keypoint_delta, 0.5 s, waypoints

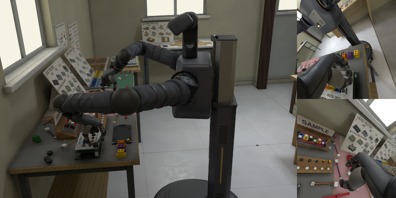R -234 496 1487, 0 100 0, -91 0 41, 29, tips 15 16 124, 15 78 126, 6 43 74, -10 40 66, -22 39 60. L -249 585 1076, 1 100 0, -85 1 -53, 28, tips 15 -25 124, 23 -68 125, 6 -68 126, -10 -40 66, -21 -39 60. Base. Camera 659, -1 35 94, 100 4 0

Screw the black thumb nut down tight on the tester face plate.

R500500500496500502504500498t500500500i500500500m500499499r500500500l500500500 L501500499543501483455501518t500496500i500503500m500505499r500500500l500500500
